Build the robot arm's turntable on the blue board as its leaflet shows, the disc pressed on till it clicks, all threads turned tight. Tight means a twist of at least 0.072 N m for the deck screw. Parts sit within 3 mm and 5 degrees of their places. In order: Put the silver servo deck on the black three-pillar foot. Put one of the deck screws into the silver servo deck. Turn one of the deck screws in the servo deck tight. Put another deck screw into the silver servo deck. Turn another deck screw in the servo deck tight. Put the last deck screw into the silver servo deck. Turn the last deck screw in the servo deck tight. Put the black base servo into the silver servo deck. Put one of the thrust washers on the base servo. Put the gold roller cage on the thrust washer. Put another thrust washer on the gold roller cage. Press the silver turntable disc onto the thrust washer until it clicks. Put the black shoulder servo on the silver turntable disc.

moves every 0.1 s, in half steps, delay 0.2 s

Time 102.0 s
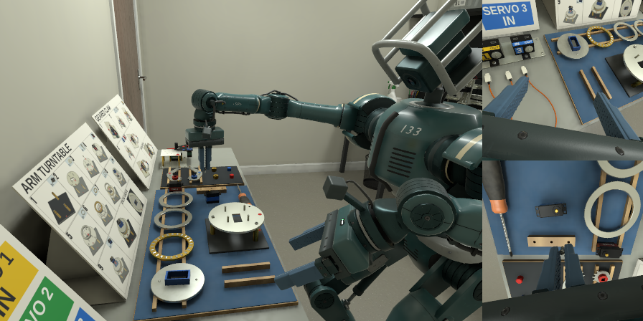C521 R477598478499600501416500445008e534556528 L521586355428564526534500594091e631562316

R547500446500416500500
R546500448500416500500
R547500446500416498500
R547500446500416498500
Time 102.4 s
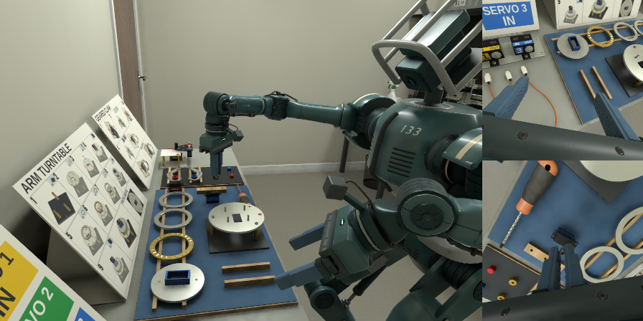C521 R488598467499600500466500406008e533557526 L521586355428564526534500594091e631562316

R545500445498416500500
R547500446498416500500
R546500448500416500500
R546500448500416500500
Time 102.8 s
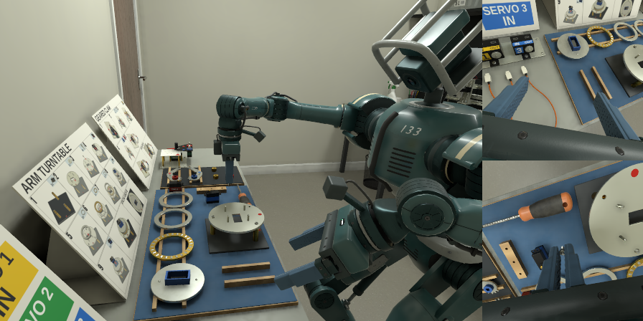C521 R497598457499600500521500402008e532557523 L521586355428564526534500594091e631562316

R544502449500420500500
R538512458500434500500
R526522470498452500500
R515526483499472498500
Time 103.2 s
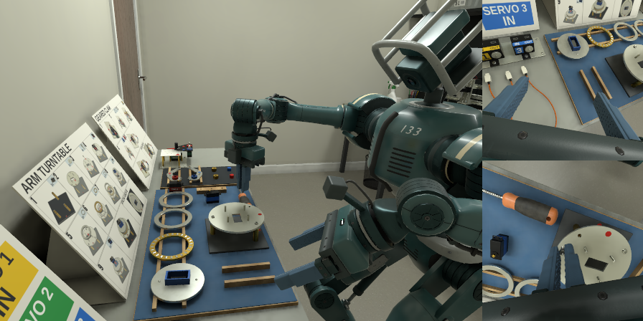C521 R507598446499600500574501433008e531557516 L521586355428564526534500594091e631562316

R506526493
R500516498500498500500
R500506500
hold
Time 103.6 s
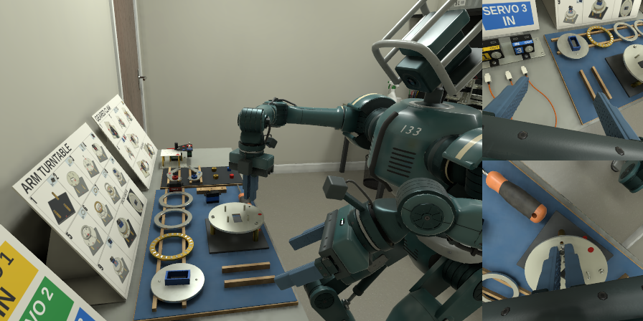C521 R511604441500600500588500452008e531560514 L521586355428564526534500594091e631562316

hold
R500504502500498500500
R500506502500494502500
R500508502500494502500
R502510500500496500500
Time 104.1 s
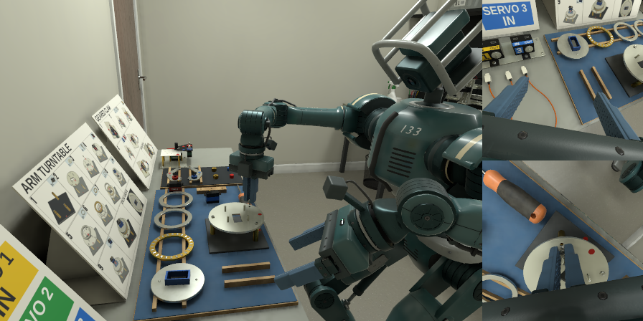C521 R511605441500600500588500453008e531561514 L521586355428564526534500594091e631562316

R502510500
R500510500
R500510500
R500508500
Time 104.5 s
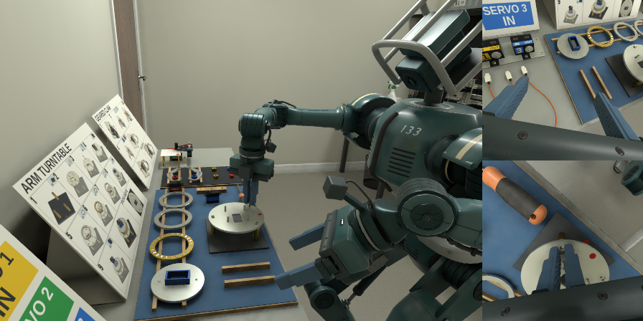C521 R511607441500600499590500456008e531562515 L521586355428564526534500594091e631562316

R500508500
R500506500500508500500
R500504500500546500500
R500504500500588500500
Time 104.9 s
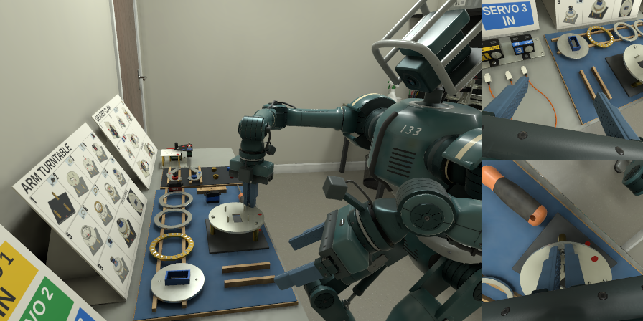C521 R511608442499600499589500455008e531563515 L521586355428564526534500594091e631562316

R500504500500608498500
R500504500500612498500
R500504500500612500500
R500504500500612500500
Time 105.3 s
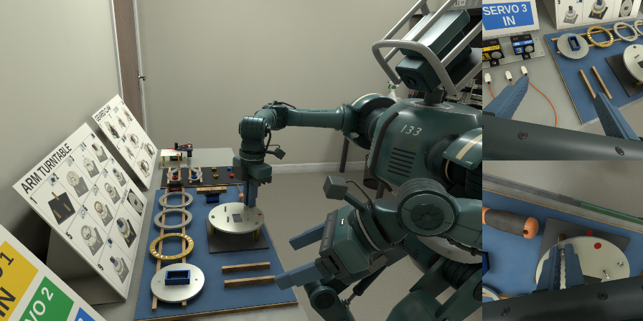C521 R511608442499600500545500411008e531563515 L521586355428564526534500594091e631562316

R500504500500612500500
R500504500500614500500
R500504500498612500500
R500504500498612500500
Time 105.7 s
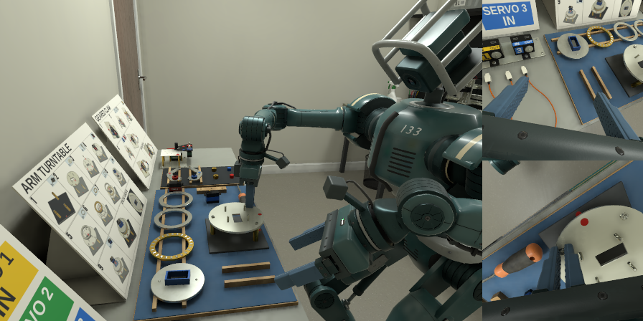C521 R511608442499600500474500403008e531563515 L521586355428564526534500594091e631562316

R500504500500614498500
R500504500500612498500
R500504500500612500500
R500504500500614500500
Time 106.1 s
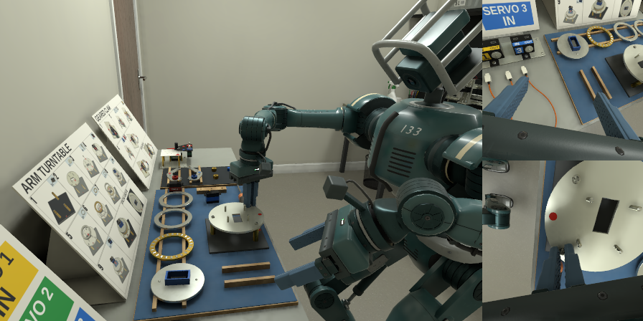C521 R511608442499600500407499464008e531564514 L521586355428564526534500594091e631562316

R500504500500614500500
R500504500500612500500
R500504500500612500500
R500504500500612500500e500498500
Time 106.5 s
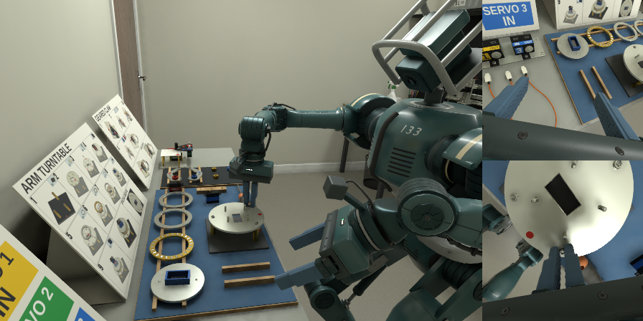C521 R511608442499600500411499545008e531564514 L521586355428564526534500594091e631562316

R500504500500612500500
R500504500500614500500
R500504500500612500500
R500504500498614500500
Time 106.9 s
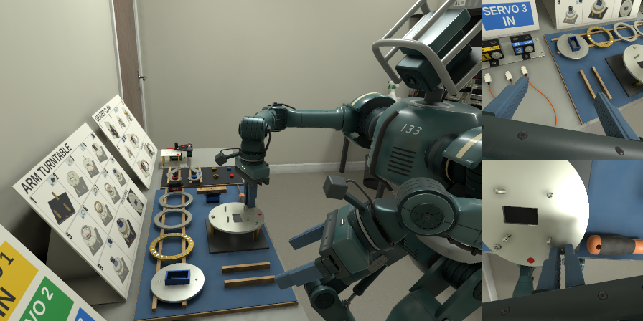C521 R511608442499600500464499593008e531564514 L521586355428564526534500594091e631562316

R500504500498614500500
R500504500500612498500
R500504500500612498500
R500504500500612500500
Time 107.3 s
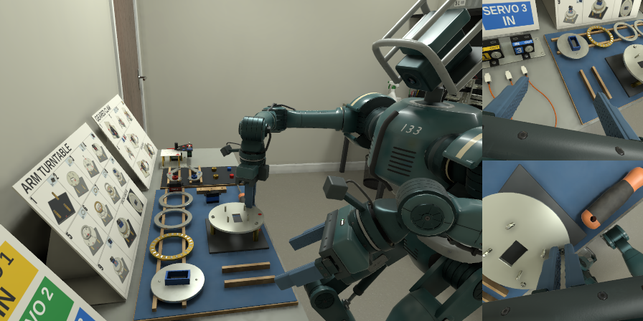C521 R511608442499600500545501589008e531565514 L521586355428564526534500594091e631562316

R500504500500612500500
R500504500500606500500e500496502
R500504500500566500500
hold
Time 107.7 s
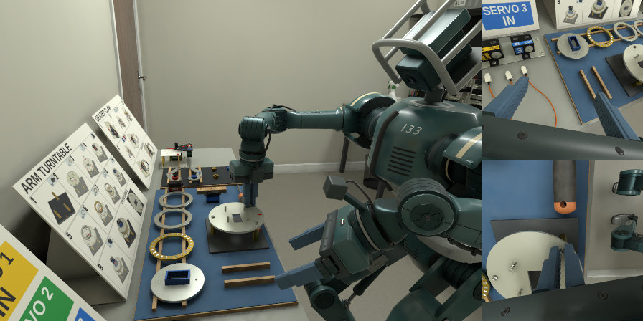C521 R511608442499600500596501527008e531566514 L521586355428564526534500594091e631562316

hold
hold
R500502500500500498510
R500502500500500498505
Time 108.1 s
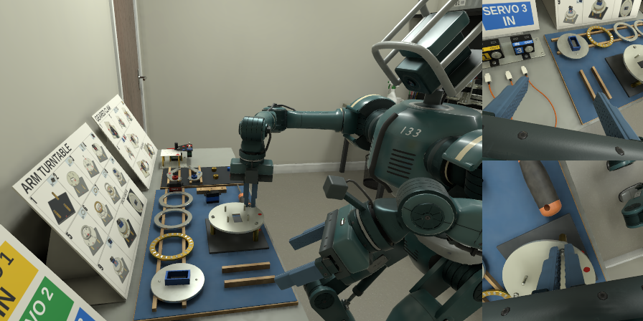C521 R511608442499600500600501498008e531565514 L521586355428564526534500594091e631563316

R500502500500492500500
R500500500498454500500
R500500500500412500500
R500500500500392500500
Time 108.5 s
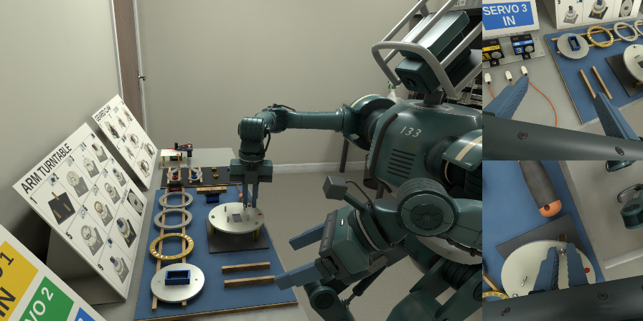C521 R511609442500600500600500504013e531565514 L521586355428564526534500594091e631563316

R500500500500388502500
R500500500500388502500
R500500500500390500500
R500500500500388500500
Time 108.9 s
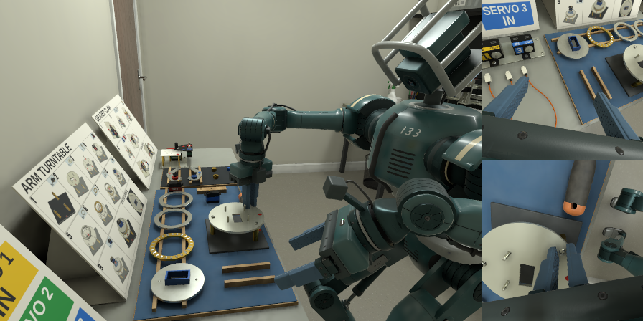C521 R511609442500600500574500567013e531565514 L521586355428564526534500594091e631563316

R500500500500388500500
R500498500500390500500
R500500500500390500500
R500500500500388500500
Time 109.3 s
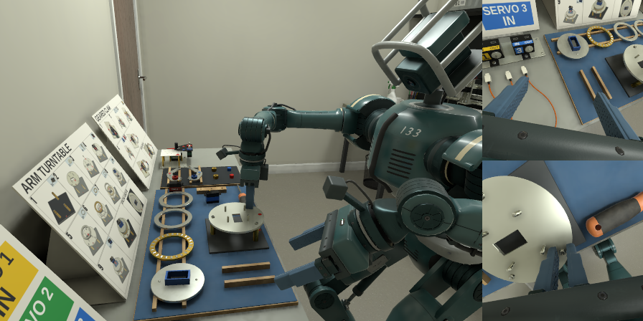C521 R511609442499600500500500600013e531564514 L521586355428564526534500594091e631563316

R500500500500388500500
R500500500500388500500
R500500500500390500500
R500500500500390500500
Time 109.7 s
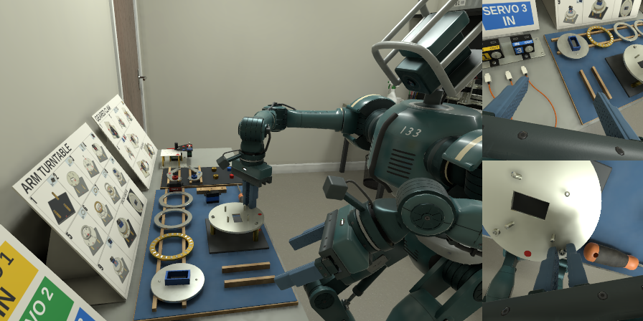C521 R511609442500600500426499567013e531564514 L521586355428564526534500594091e631563316

R500500500500388500500
R500500500500388500500
R500500500500390500500
R500500500500390500500
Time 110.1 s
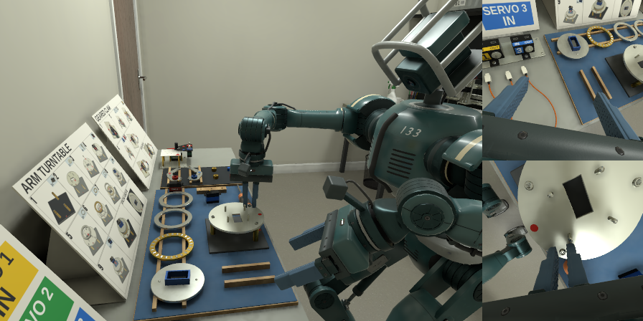C521 R511609442499600500402499480013e531563514 L521586355428564526534500594091e631563316

R500500500500388500500
R500500500500386500500
R500500500500386500500
R500500500500388500500
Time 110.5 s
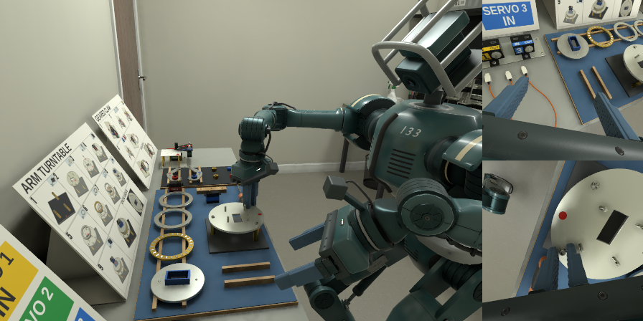C521 R511609442499600500449500414013e531563515 L521586355428564526534500594091e631563316

R500500500500388500500
R500500500500388500500
R500500500500388500500
R500500500500390500500
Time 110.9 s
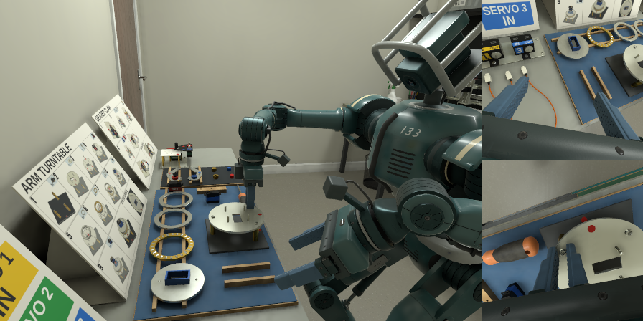C521 R511609442499600500530500405013e531563515 L521586355428564526534500594091e631563316

R500500500500398500500
R500500500500434500500
hold
hold
